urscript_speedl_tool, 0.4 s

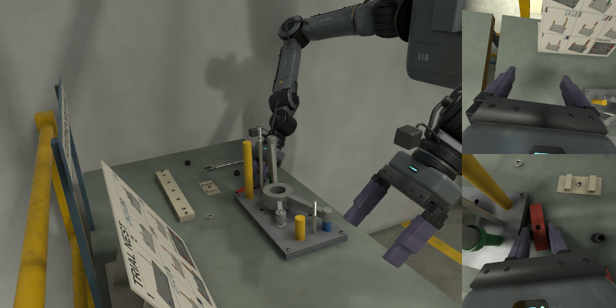R 35 566 1065, -50 75 -43, -65 0 76, 39. L 186 345 466, -64 74 -17, -26 0 97, 92. Camera 587, -3 40 92, 100 6 0

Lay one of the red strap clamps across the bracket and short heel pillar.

speedl(in_tool([0.000, 0.000, 0.003, 0.02, -0.02, -0.01]), a=5) # right
rq_move(255) # right
speedl(in_tool([0.000, 0.000, 0.000, 0.00, 0.00, 0.00]), a=5) # left
rq_move(6) # left
